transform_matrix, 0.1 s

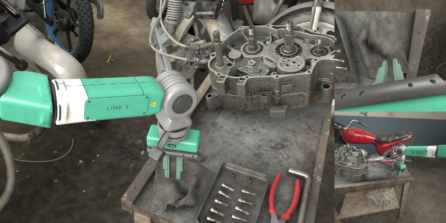R 508 17 673, 0 0 -100, -97 -22 -1, 16. Base. Camera 735 -527 1307, -32 72 -61, 91 41 0
matrix: 0.224 -0.975 0.005 0.508 -0.975 -0.224 0.001 0.017 0.000 -0.005 -1.000 0.673; gripper: 0.016
base: 0.000 0.000 0.000

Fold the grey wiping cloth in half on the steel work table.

matrix: 0.178 -0.984 0.003 0.509 -0.984 -0.177 0.005 0.052 -0.004 -0.004 -1.000 0.672
